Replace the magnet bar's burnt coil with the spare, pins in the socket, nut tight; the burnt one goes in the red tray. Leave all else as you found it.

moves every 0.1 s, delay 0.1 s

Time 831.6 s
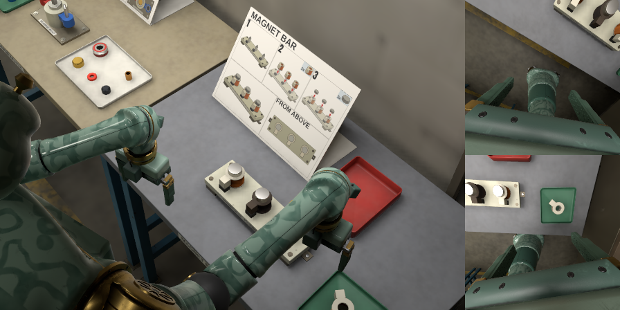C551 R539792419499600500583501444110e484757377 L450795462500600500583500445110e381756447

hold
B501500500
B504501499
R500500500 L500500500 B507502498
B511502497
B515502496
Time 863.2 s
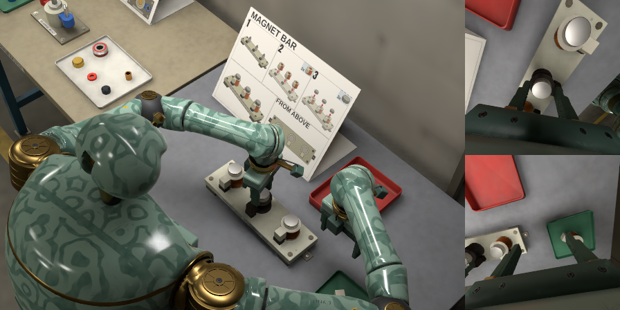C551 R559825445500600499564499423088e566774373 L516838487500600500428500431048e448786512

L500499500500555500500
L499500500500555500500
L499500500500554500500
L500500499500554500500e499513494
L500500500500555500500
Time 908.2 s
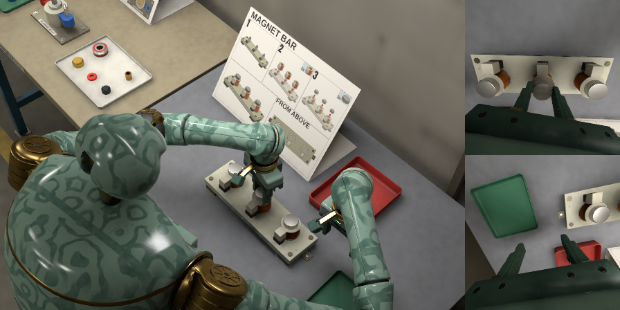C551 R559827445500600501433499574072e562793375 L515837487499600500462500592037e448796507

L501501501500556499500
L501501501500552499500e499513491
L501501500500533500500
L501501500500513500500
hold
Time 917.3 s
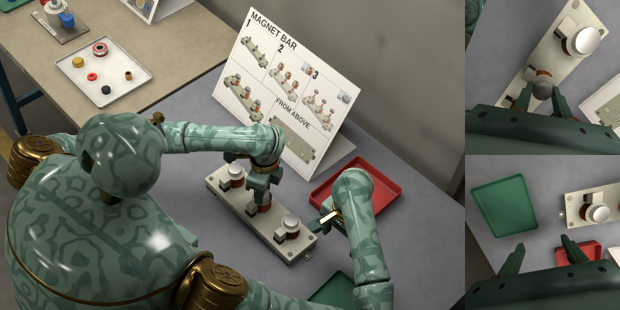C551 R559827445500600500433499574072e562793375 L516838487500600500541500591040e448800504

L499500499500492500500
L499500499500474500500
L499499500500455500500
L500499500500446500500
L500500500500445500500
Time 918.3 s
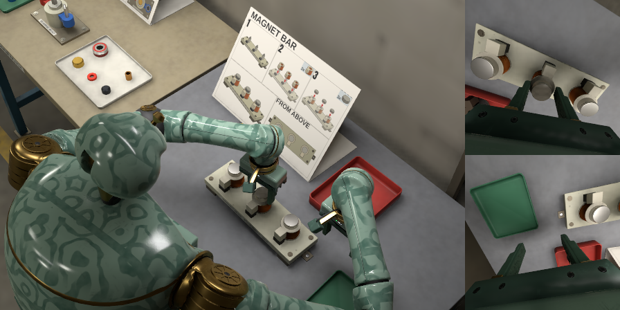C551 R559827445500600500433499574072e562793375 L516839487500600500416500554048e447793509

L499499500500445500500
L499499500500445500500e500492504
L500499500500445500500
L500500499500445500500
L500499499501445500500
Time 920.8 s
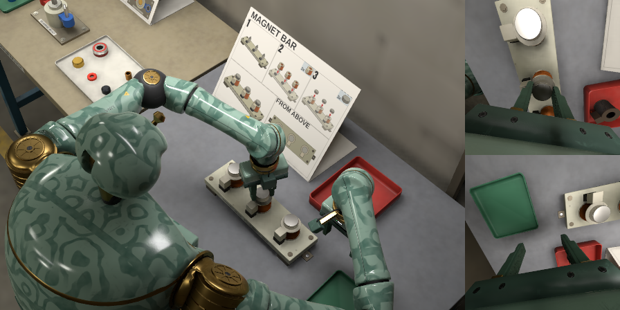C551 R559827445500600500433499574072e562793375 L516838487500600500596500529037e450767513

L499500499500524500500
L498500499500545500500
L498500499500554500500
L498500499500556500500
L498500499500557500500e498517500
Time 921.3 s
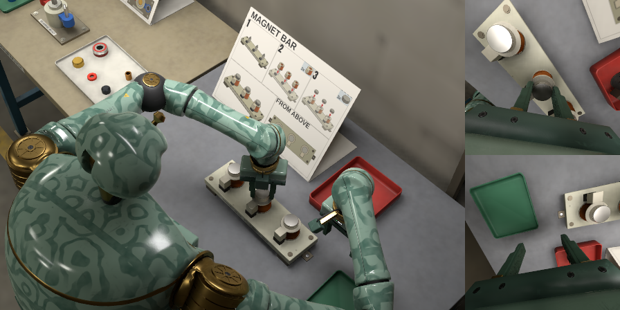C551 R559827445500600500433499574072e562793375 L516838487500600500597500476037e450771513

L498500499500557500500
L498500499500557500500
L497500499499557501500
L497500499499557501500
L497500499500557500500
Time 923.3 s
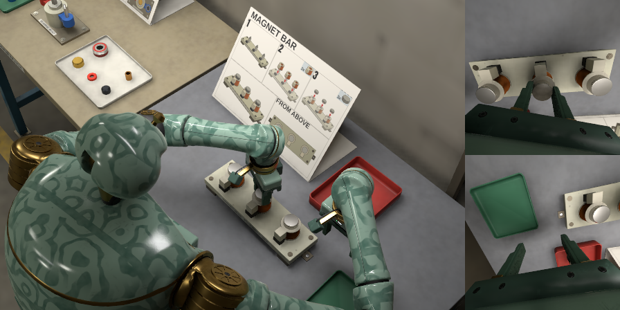C551 R559827445500600500433499574072e562793375 L516839487500600500482500598037e447798506

L499500499500552500500
L499500499500533500500
L499500499500512500500
hold
hold
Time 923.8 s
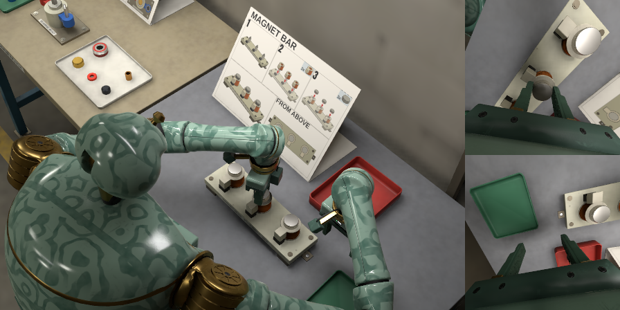C551 R559827445500600500433499574072e562793375 L516839487500600500542500591037e448800504

L499500499500497500511
L499500499500490500500
L499500499500472500500
L500499499500455500500
L500499500500446500500e500492505
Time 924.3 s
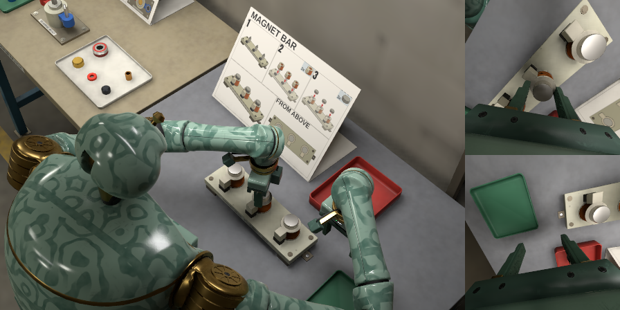C551 R559827445500600500433499574072e562793375 L516839487500600500514500599048e448798506

L499499500500445500500
L499499500500444500500
L500499500500444500500
L500499500500445500500
L499500500500445500500e501492504
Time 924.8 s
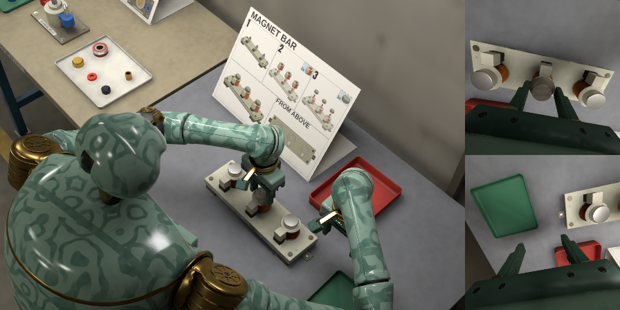C551 R559827445500600500433499574072e562793375 L516839487500600500422500563048e447793509

L499500500500445500500
L500499500500445500500
L500499500500445500500
L499500500500445501500
L499499500500445501500
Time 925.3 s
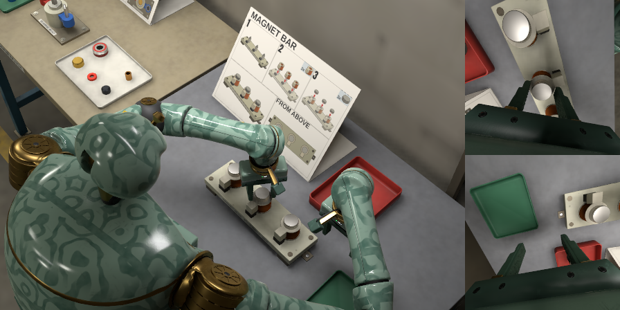C551 R559827445500600500433499574072e562793375 L516839487500600500403500475048e448789511

L500499499500446500500e501491503
L500499499500445500500
L500499500500445500500
L499499500500445500500
L499500500500445500500
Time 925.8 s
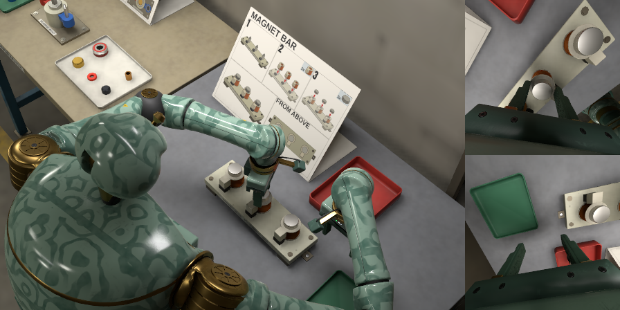C551 R559827445500600500433499574072e562793375 L516839487500600500482500402048e448781513

L500499500500445500500
L500499500500445500500e501490501
L499499500500445500500
L499499499500446500500
L500499499500445500500
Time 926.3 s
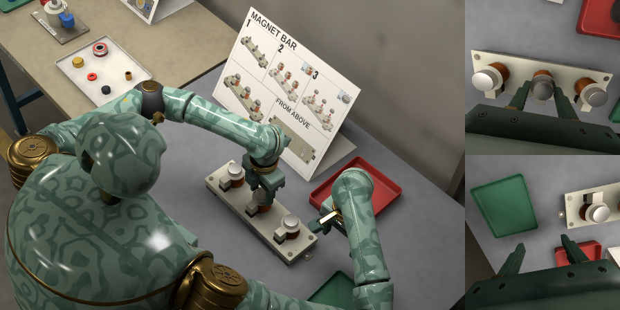C551 R559827445500600500433499574072e562793375 L516839487500600500575500434048e449775513

L500499500500445500500
L499500500500445500500
L499500500500449500500
L500499500500468500500
L500499499500489500500
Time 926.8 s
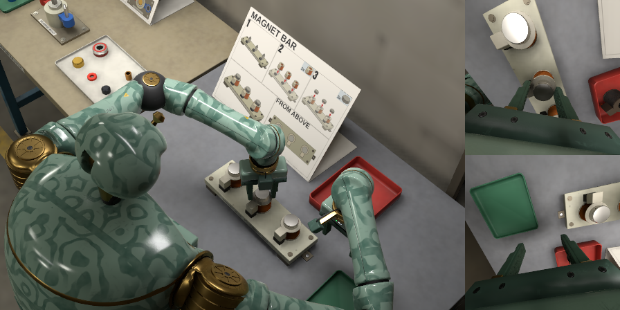C551 R559827445500600500433499574072e562793375 L516839487500600500597500525048e450768513

hold
L499499500500500500472
hold
hold
hold
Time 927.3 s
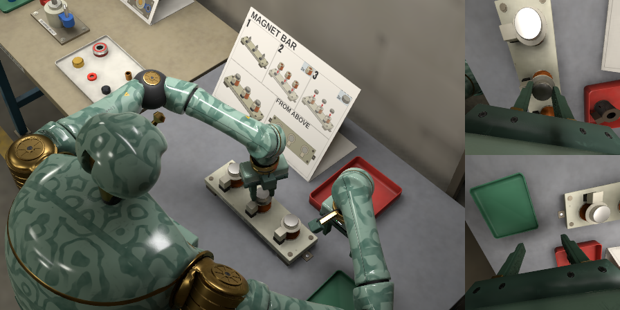C551 R559827445500600500433499574072e562793375 L516839487500600500596500529037e450768513

L498500499500504500500
L498500499500524500500
L498500499500545500500
L498500499500555500500
L498500499500556500500
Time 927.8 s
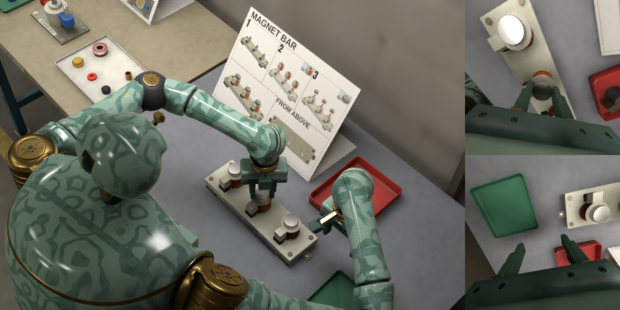C551 R559827445500600500433499574072e562793375 L516839487500600500599500485037e450772513

L498500499500556500500
L498500499499557500500e497517500
L498500499499556500500
L498500499499557500500
L498500499499556500500
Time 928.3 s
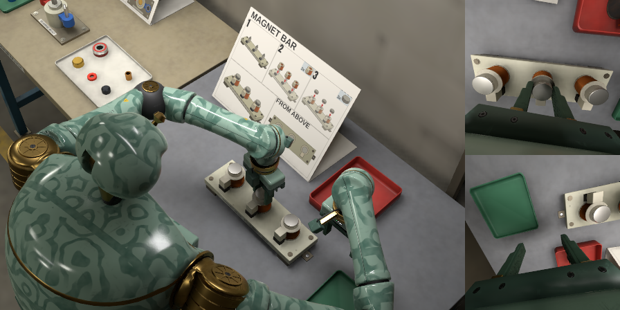C551 R559827445500600500433499574072e562793375 L516839487500600500547500412037e449778513

L497500499499557500500
L497500499499557501500
L497500499500557501500
L497500500500557501500
L498500500500557501500e499515495
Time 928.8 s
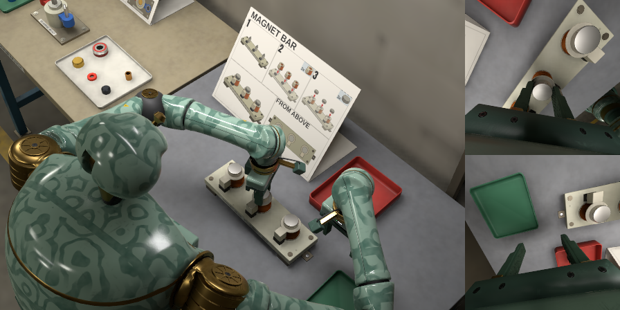C551 R559827445500600500433499574072e562793375 L516839487500600500448500415037e448784512

L498500500500556501500
L498500500499556501500
L498500500499557501500
L498500500500557500500
L498500500500557500500
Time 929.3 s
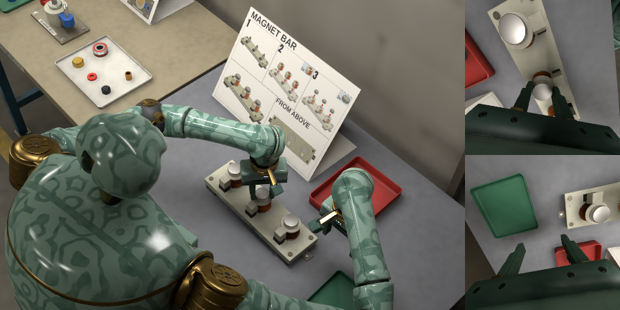C551 R559827445500600500433499574072e562793375 L516839487500600500400500502037e448791510

L498500500500557500500
L498500500500556500500e500512493
L499500500500556500500
L499500500500556500500
L499500500500556500500
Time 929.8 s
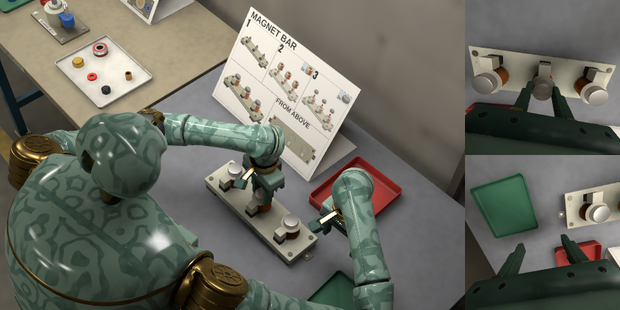C551 R559827445500600500433499574072e562793375 L516839487500600500462500592037e447797506

L499500499500556500500
L499500499500552500500e501511492
L499500499500533500500
hold
hold
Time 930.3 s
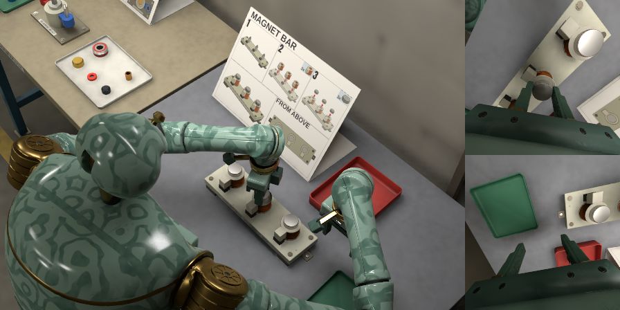C551 R559827445500600500433499574072e562793375 L516839487500600500541500591037e447801504

hold
L499500499500497500511
L499500499500491500500
L499500500500474500500
L499499500500457500500
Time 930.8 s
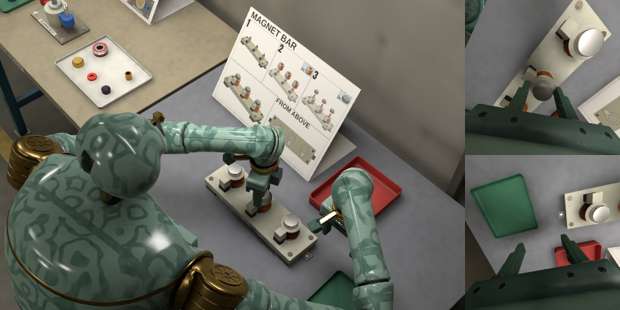C551 R559827445500600500433499574072e562793375 L516839487500600500536500593048e447800504

L500499500500449500500
L500499500500449500500
L499500500500449500500e500493505
L499499499500448500500
L500499499500448500500
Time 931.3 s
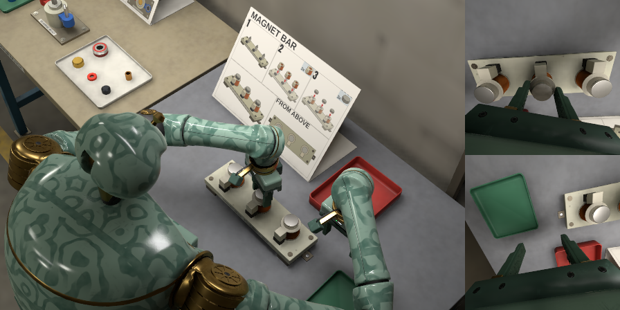C551 R559827445500600500433499574072e562793375 L515839487500600500451500587048e447796507

L500499500500448500500
L500500500500448500500
L499499500500448500500e501493503
L499499500500449500500
L500500500500449500500
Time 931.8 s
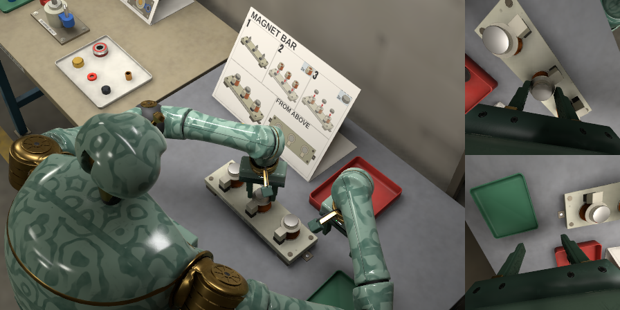C551 R559827445500600500433499574072e562793375 L516839487500600500400500498048e447790510

L500500500500449500500
L499499500500449500500
L499499500500449500500
L500499499500449500500
L500499500500448500500
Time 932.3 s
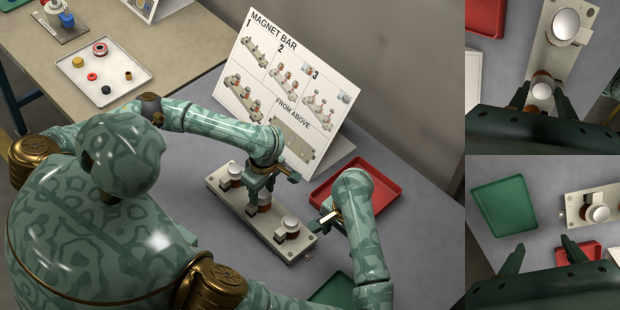C551 R559827445500600500433499574072e562793375 L515839487500600501436500423048e448785512

L500499500500448500500
L499499500500449500500e502492501
L499499499500449500500
L500500499499448500500
L500500500500452500500
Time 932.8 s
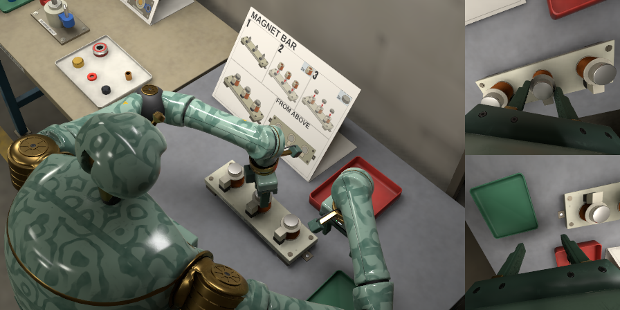C551 R559827445500600500433499574072e562793375 L516839487500600501537501407048e449778513

L499499500500470500500
L499499500500489500500
hold
L500499499500501500472
hold
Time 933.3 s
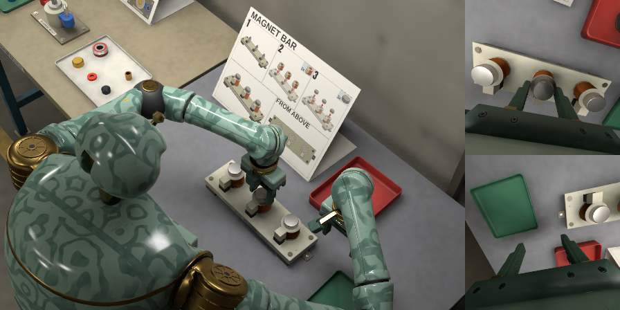C551 R559827445500600500433499574072e562793375 L516839487499600500568501427048e449776513

hold
hold
L499499500500504500500
L499500500500522500500
L499500500500543500500
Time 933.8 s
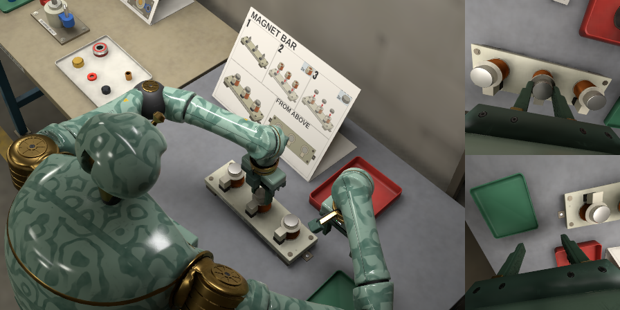C551 R559827445500600500433499574072e562793375 L516839487499600500557501418037e449777513

L499500500500553500500
L499500500499555500500
L499500500499555500500
L499500499499555500500
L499500499499555500500
